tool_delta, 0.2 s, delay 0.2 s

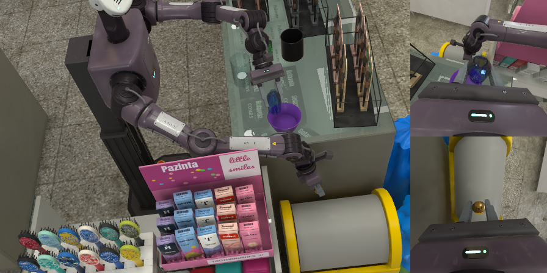R 144 1609 885, 32 92 -20, 17 -27 -95, 28. L 13 1313 1074, 18 64 -75, -97 -1 -25, 44. Camera 2503, -14 80 58, 99 17 0

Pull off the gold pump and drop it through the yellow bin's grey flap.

R492493527500500500472 L499500500500500500490
